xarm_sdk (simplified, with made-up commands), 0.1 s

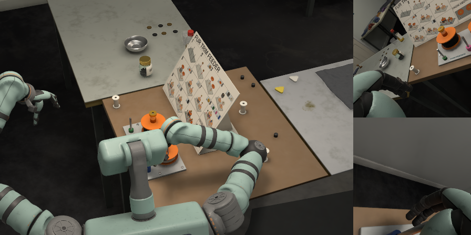R 508 -67 60, -1 0 -100, 60 80 0, 40, tips 13 13 104, 18 66 105, 4 66 105. L 610 244 252, -1 0 -100, -71 71 1, 81, tips 13 11 103, 18 -89 104, 4 -89 106. Base. Camera -731 103 1428, 71 -16 -68, -21 -98 0
right.set_servo_cartesian([508.4, -67.2, 59.7, -179.7, -0.2, 142.9])
right.set_gripper_position(426)
right.move_thumb(13.2, 13.1, 104.2)
right.move_index(17.9, 66.1, 105.5)
right.move_middle(4.1, 66.2, 105.2)
left.set_servo_cartesian([610.4, 243.6, 252.3, 179.7, -0.2, -135.0])
left.set_gripper_position(850)
left.move_thumb(12.5, 10.7, 103.1)
left.move_index(18.2, -89.4, 104.1)
left.move_middle(3.6, -89.4, 105.6)
base.move(0.0, 0.0, 0.0)

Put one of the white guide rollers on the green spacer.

right.set_servo_cartesian([508.6, -67.1, 110.4, -180.0, -0.2, 142.5])
right.set_gripper_position(483)
right.move_thumb(13.2, 10.0, 104.1)
right.move_index(17.9, 68.8, 105.5)
right.move_middle(4.1, 68.9, 105.1)
left.set_servo_cartesian([610.3, 243.9, 252.2, 179.7, -0.2, -135.0])
left.move_thumb(12.6, 10.6, 103.2)
left.move_index(18.1, -88.6, 104.2)
left.move_middle(3.7, -89.6, 105.5)
base.move(0.0, 0.1, 0.0)
